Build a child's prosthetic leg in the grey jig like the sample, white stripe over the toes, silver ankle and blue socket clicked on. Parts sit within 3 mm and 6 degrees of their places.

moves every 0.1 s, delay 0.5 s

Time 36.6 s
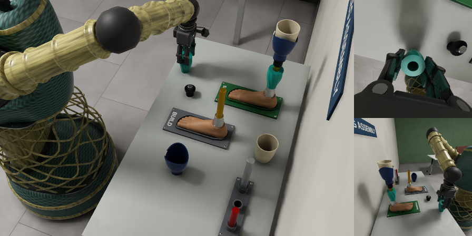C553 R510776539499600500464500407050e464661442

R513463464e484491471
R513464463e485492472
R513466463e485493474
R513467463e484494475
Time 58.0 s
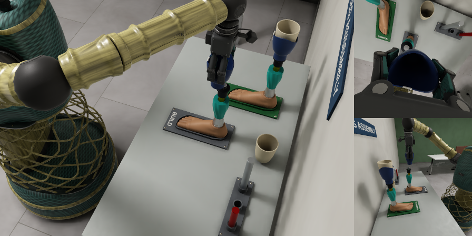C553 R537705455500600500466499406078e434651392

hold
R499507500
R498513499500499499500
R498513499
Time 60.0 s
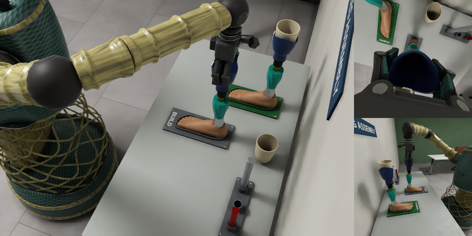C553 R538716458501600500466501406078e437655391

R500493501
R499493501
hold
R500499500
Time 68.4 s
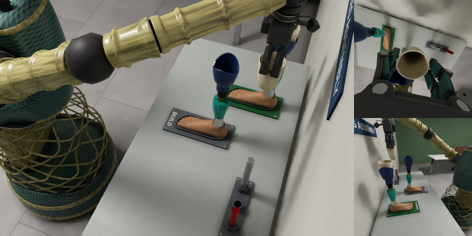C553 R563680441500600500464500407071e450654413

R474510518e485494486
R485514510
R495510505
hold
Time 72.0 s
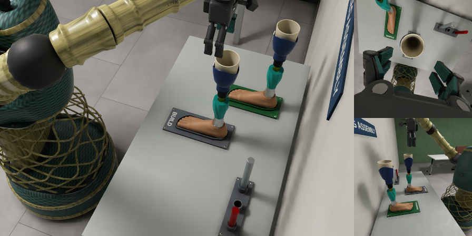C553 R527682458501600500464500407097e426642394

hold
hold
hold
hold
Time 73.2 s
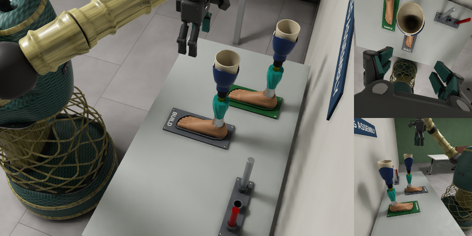C553 R514683458500600500464500407097e417641387

hold
hold
hold
hold
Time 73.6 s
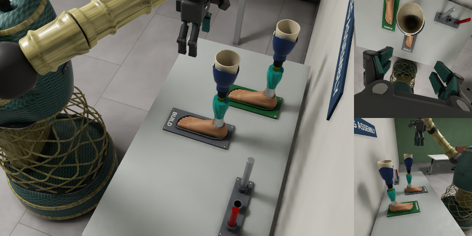C553 R514683458500600500464500407097e417641387

done
